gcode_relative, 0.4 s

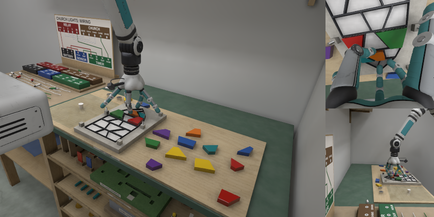R 582 98 64, 0 0 -100, 87 49 0, 40, tips 0 -28 147, 113 -37 129, 16 22 146, -17 23 146, -113 -37 129. Base. Camera 20 -423 438, 75 49 -44, 57 -82 5

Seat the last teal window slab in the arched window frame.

G91 G1 X0.2 Y-37.3 Z17.6 A-0.1 B0.1 C-5.9 S59.4
M100 (thumb) 0.0 -7.6 0.3
M100 (middle) 4.0 4.5 0.0
M100 (ring) -3.9 5.7 0.0
